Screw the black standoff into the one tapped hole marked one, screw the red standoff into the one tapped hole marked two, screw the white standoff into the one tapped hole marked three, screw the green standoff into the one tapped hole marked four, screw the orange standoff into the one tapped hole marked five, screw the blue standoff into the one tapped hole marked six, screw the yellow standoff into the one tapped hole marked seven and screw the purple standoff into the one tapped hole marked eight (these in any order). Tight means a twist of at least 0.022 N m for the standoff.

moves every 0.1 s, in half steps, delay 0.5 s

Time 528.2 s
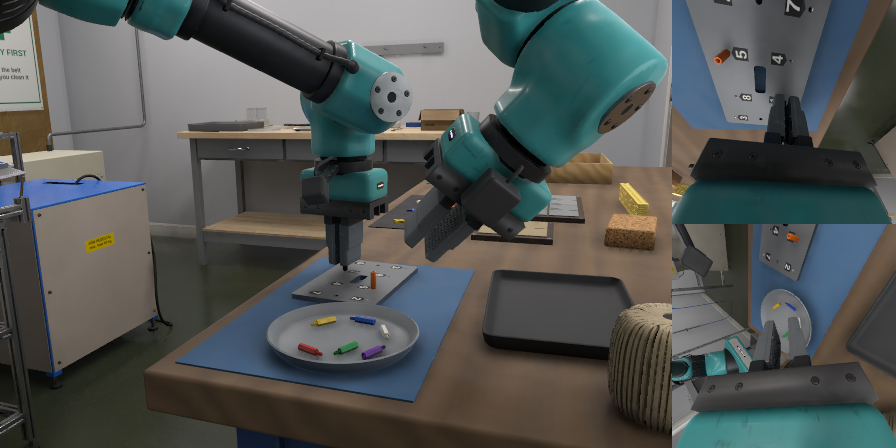C513 R517537380439573531579561510014 L499552426500600501412500547004

L500500500500480500510
L500500500500456500508
L500500500500430500500
L500500500500408500500
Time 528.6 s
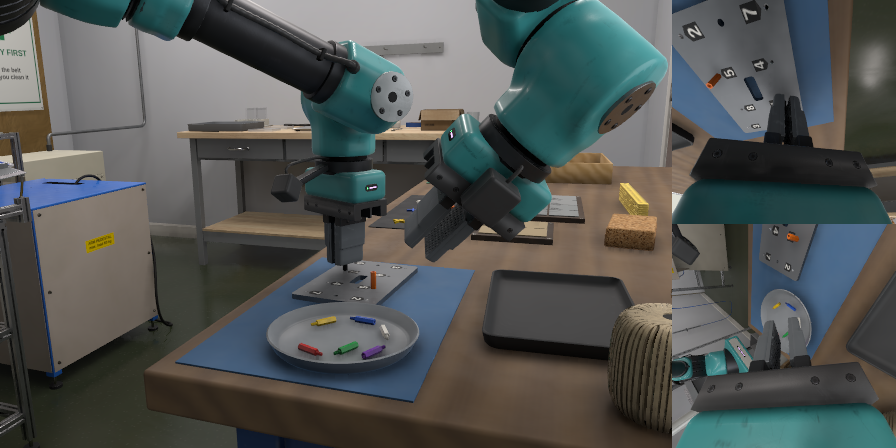C513 R517537380439573531579561510014 L499552426500600500435500576004

L500500500500396500500
L500500500500394500500
L501500502502396499500
L501500502500396500500
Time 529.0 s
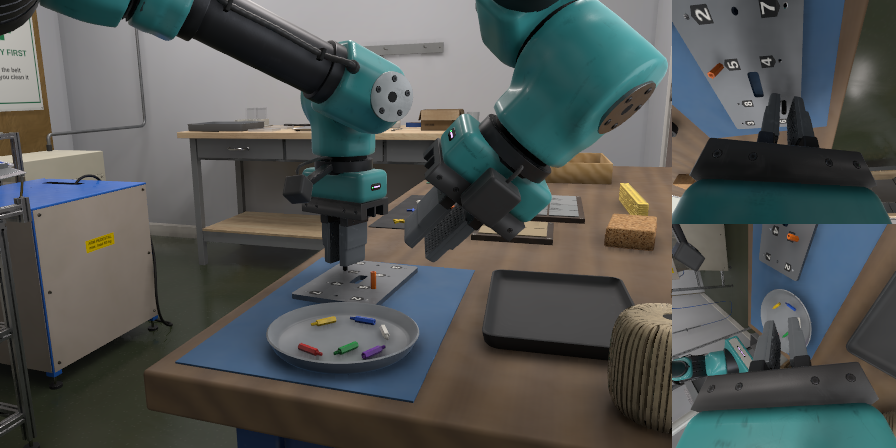C513 R517537380439573531579561510014 L499552426500600500420500560012

L500500500500394500500
L500500500501394502500
L500500500500394500500
L500500500500396500500
